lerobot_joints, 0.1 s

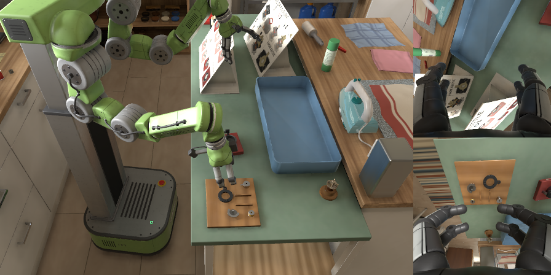R joints 20 -14 87 51 131 143 8, 524 -328 185, 25 4 -97, -15 99 0, 48, tips 18 -32 131, 18 32 131, -18 32 131, -18 -32 131. L joints 6 -16 85 76 116 152 143, 537 243 289, 50 5 -87, -72 -53 -45, 126, tips 18 74 147, 18 -74 147, -18 -74 147, -18 74 147. Torso joints 681. Camera 535 -984 1026, -8 69 -72, 99 12 0
{"right_j1.pos": 20.4, "right_j2.pos": -14.1, "right_j3.pos": 86.9, "right_j4.pos": 51.2, "right_j5.pos": 131.2, "right_j6.pos": 143.4, "right_j7.pos": 8.2, "right_grip.pos": 38, "right_thumb_x.pos": 18.4, "right_thumb_y.pos": -31.8, "right_thumb_z.pos": 130.9, "right_index_x.pos": 18.4, "right_index_y.pos": 32.2, "right_index_z.pos": 130.5, "right_middle_x.pos": -18.4, "right_middle_y.pos": 32.2, "right_middle_z.pos": 130.5, "right_ring_x.pos": -18.4, "right_ring_y.pos": -32.2, "right_ring_z.pos": 130.5, "left_j1.pos": 5.7, "left_j2.pos": -15.5, "left_j3.pos": 84.7, "left_j4.pos": 75.5, "left_j5.pos": 116.2, "left_j6.pos": 152.3, "left_j7.pos": 143.1, "left_grip.pos": 100, "left_thumb_x.pos": 18.4, "left_thumb_y.pos": 74.0, "left_thumb_z.pos": 146.6, "left_index_x.pos": 18.4, "left_index_y.pos": -74.1, "left_index_z.pos": 146.5, "left_middle_x.pos": -18.4, "left_middle_y.pos": -74.1, "left_middle_z.pos": 146.5, "left_ring_x.pos": -18.4, "left_ring_y.pos": 74.1, "left_ring_z.pos": 146.5, "t1.pos": 681.2}

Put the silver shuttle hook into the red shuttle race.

{"right_j1.pos": 20.3, "right_j2.pos": -12.8, "right_j3.pos": 85.3, "right_j4.pos": 50.3, "right_j5.pos": 130.8, "right_j6.pos": 143.2, "right_j7.pos": 10.2, "right_grip.pos": 33, "right_thumb_x.pos": 18.4, "right_thumb_y.pos": -26.8, "right_thumb_z.pos": 130.9, "right_index_x.pos": 18.4, "right_index_y.pos": 26.2, "right_index_z.pos": 130.5, "right_middle_x.pos": -18.4, "right_middle_y.pos": 26.2, "right_middle_z.pos": 130.5, "right_ring_x.pos": -18.4, "right_ring_y.pos": -26.2, "right_ring_z.pos": 130.5, "left_j1.pos": 5.7, "left_j2.pos": -15.5, "left_j3.pos": 84.7, "left_j4.pos": 75.5, "left_j5.pos": 116.1, "left_j6.pos": 152.3, "left_j7.pos": 143.1, "left_grip.pos": 100, "left_thumb_x.pos": 18.4, "left_thumb_y.pos": 74.0, "left_thumb_z.pos": 146.6, "left_index_x.pos": 18.4, "left_index_y.pos": -74.1, "left_index_z.pos": 146.5, "left_middle_x.pos": -18.4, "left_middle_y.pos": -74.1, "left_middle_z.pos": 146.5, "left_ring_x.pos": -18.4, "left_ring_y.pos": 74.1, "left_ring_z.pos": 146.5, "t1.pos": 681.1}
